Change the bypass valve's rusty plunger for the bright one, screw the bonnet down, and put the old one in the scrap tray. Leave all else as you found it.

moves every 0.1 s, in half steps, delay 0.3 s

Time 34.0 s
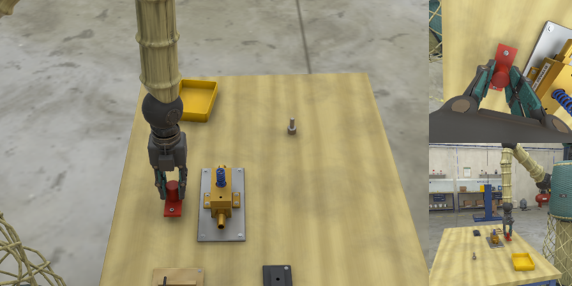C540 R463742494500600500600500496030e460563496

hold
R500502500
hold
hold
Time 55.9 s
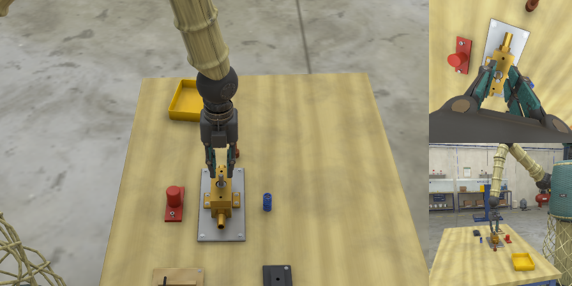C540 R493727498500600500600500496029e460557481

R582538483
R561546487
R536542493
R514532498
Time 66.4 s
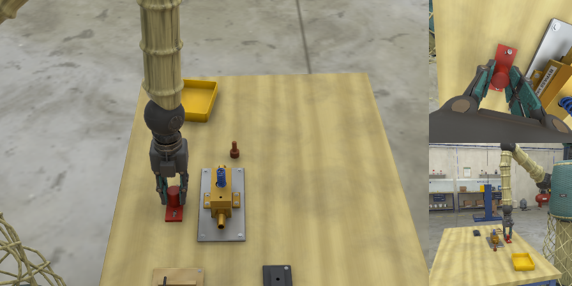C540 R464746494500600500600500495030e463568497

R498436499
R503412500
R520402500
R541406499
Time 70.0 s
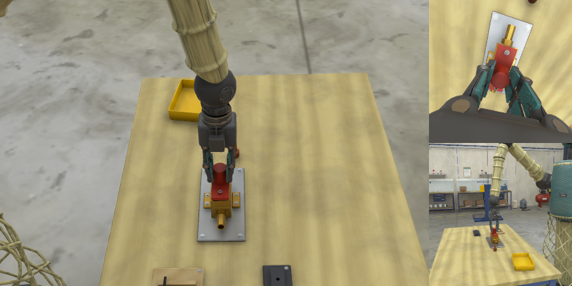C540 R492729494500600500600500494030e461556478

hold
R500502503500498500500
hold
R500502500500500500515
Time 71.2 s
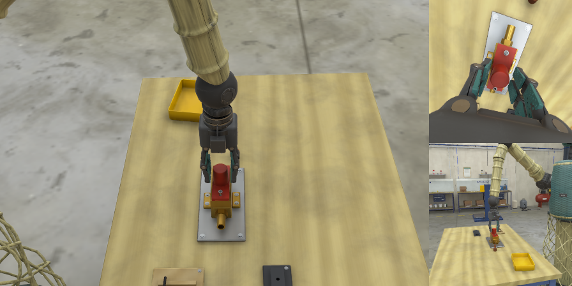C540 R492728494500600500600500495046e461557477

R500528436
R500560467499498502500
R501556493
R499536502
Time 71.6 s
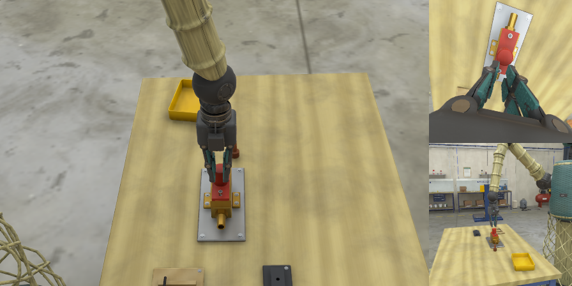C540 R491721484500600501600500494017e457550467

R497518500
R497512498
R500508500
hold
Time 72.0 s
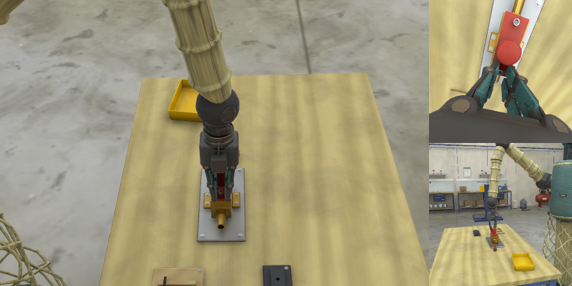C540 R492732482499600500600501496017e464558468

hold
hold
R492496504500500500496
R488496506
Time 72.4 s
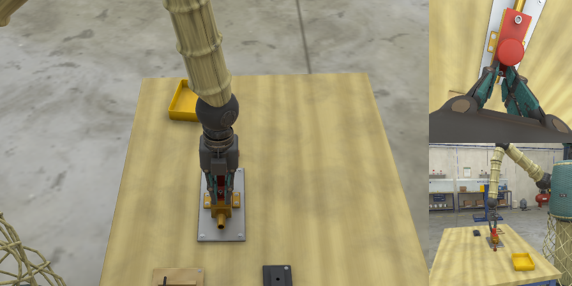C540 R492733481500600500600500495017e465559469

R488498486
R489498466500500500500
R498496468
R510496485
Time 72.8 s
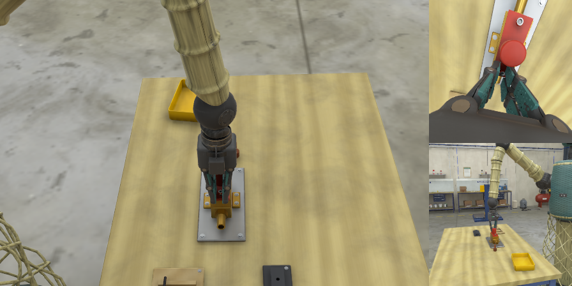C540 R491733482500600500600500495013e464559470

R516498518
R512500543
R499500537
R486498514
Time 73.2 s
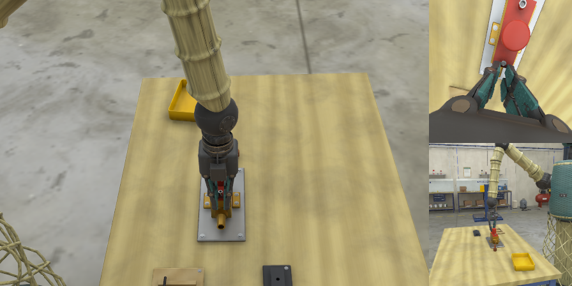C540 R492733477500600500600500495013e465559465

R482498481
R489498459
R499498463
R510498487
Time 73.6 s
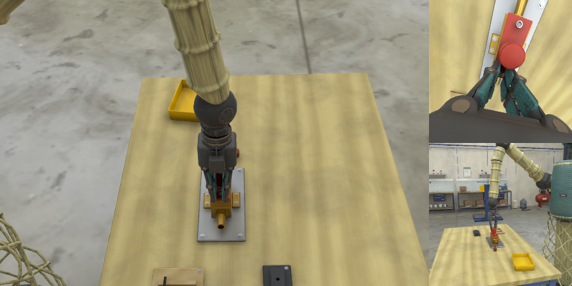C540 R491733482500600500600500496013e464559470

R515498520
R511500541
R500500538
R486498514
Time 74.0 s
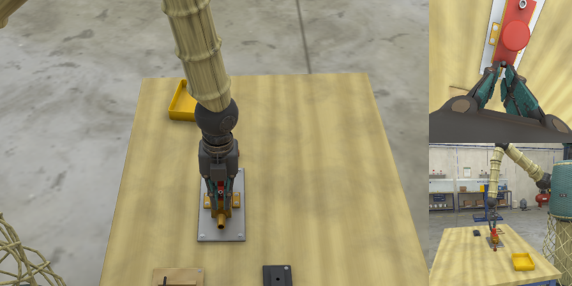C540 R492733477500600500600500495013e465559465

R482498481
R488498460
R499498463
R508496486
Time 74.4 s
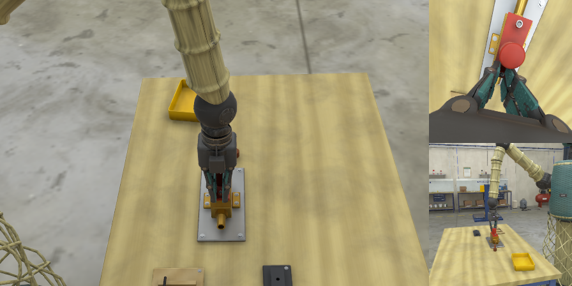C540 R491733482500600500600500496014e464559470

R515496520
R512500543
R500500536
R486500514
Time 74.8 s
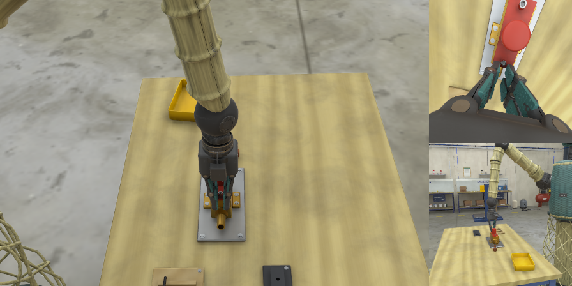C540 R492733477500600500600500495013e465559465

R482500481
R489498459
R499500466
R510500487
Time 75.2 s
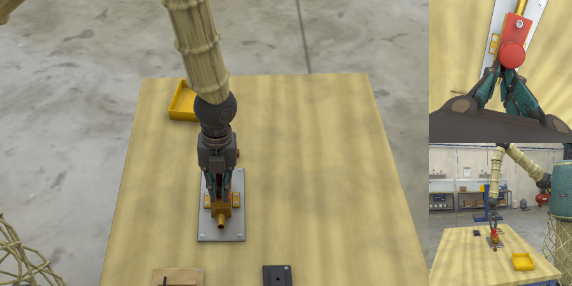C540 R491733482500600500600500496013e464559470

R515498520
R511500541
R500500536
R486500514
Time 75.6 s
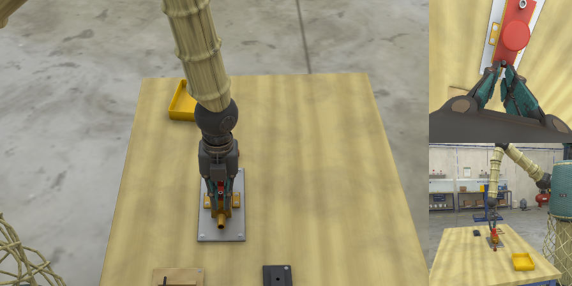C540 R492733477500600500600500495013e465559465

R482500481
R488498460
R499498463
R510498487
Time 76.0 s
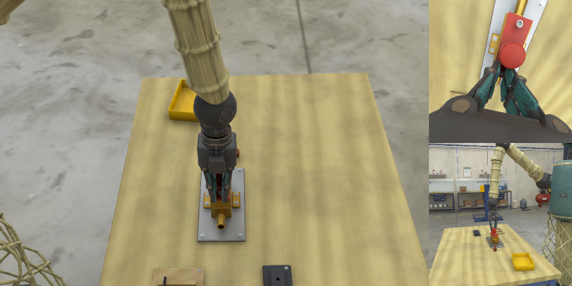C540 R491733482500600500600500496014e464559470

R517498521
R511500541
R499500537
R486500514
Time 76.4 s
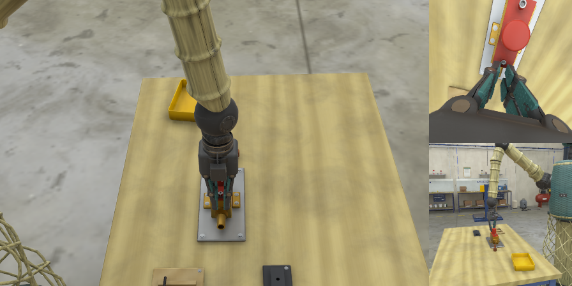C540 R492733477500600500600500495013e465559465

R481502482
R489500463
R500500467
R511500489
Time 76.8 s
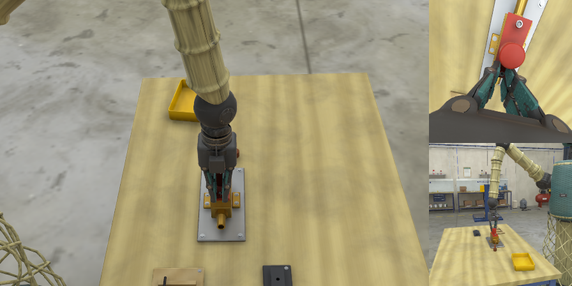C540 R491733482500600500600500496013e464559470

R516498518
R511500537
R498500534
R485500516
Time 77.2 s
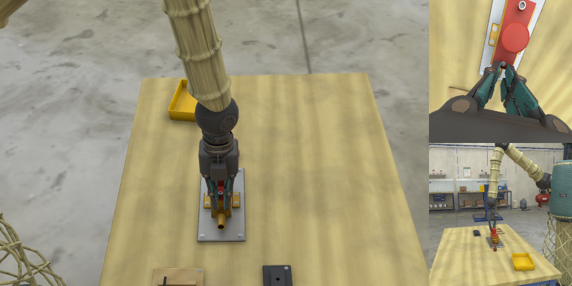C540 R492733477500600500600500495013e465559465

R481500485
R489498463
R500498467
R513500487
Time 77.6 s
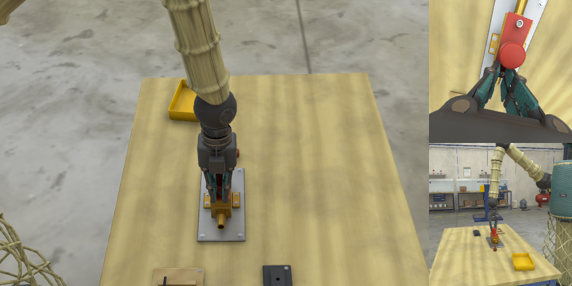C540 R491733482500600500600500496014e464559470

R516500518e502504514
R510500539
R498498534
R484498513
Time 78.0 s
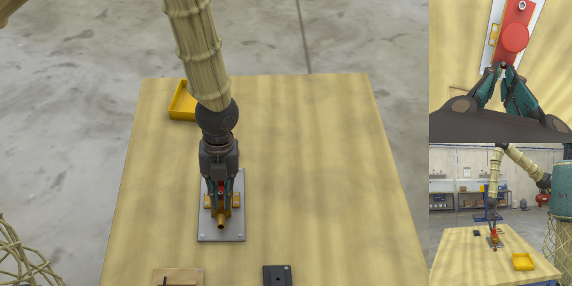C540 R492733477499600500600501495013e465559465

R481500482
R489500463
R500500462
R512500469
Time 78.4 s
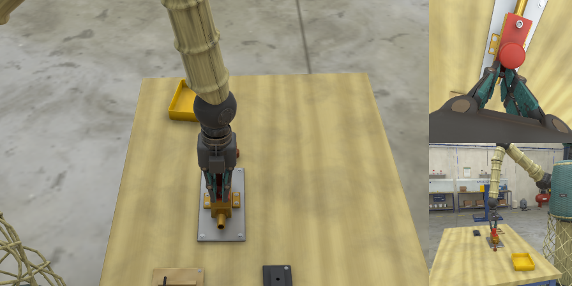C540 R491733482500600500600500496013e464559470

R516498502
R511500534
R500500538
R485498519
